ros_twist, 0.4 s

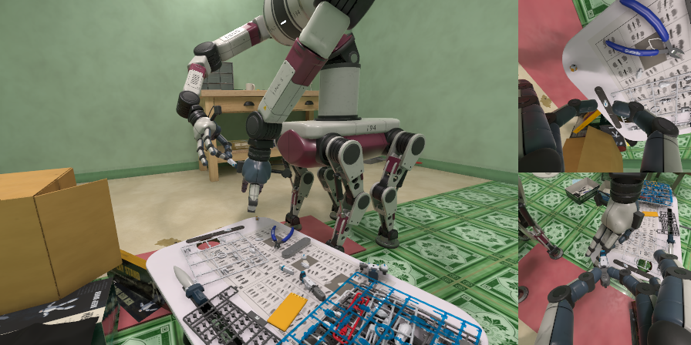R 567 108 473, -34 64 -69, 84 54 10, 6, tips 0 -13 144, 23 77 145, 0 11 146, -23 78 145. L 543 247 340, 14 -13 -98, 38 92 -7, 18, tips 0 19 129, 23 -101 131, 0 -17 131, -23 -102 130. Camera 788 868 608, -39 -89 -24, -91 41 -3

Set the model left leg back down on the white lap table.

right_twist: {linear: {x: -0.066, y: 0.083, z: 0.038}, angular: {x: -0.11, y: 0.00, z: 0.44}}
right_gripper: {position: 0.000}
right_thumb: {thumb_x: 0.000, thumb_y: 0.000, thumb_z: 0.000}
right_index: {index_x: 0.000, index_y: 0.000, index_z: 0.000}
right_middle: {middle_x: 0.000, middle_y: 0.000, middle_z: 0.000}
right_ring: {ring_x: 0.000, ring_y: 0.000, ring_z: 0.000}
left_twist: {linear: {x: -0.148, y: 0.022, z: 0.144}, angular: {x: -0.31, y: -0.45, z: -0.38}}
left_gripper: {position: 0.019}
left_thumb: {thumb_x: 0.000, thumb_y: 0.000, thumb_z: 0.000}
left_index: {index_x: 0.000, index_y: 0.000, index_z: 0.000}
left_middle: {middle_x: 0.000, middle_y: 0.000, middle_z: 0.000}
left_ring: {ring_x: 0.000, ring_y: 0.000, ring_z: 0.000}
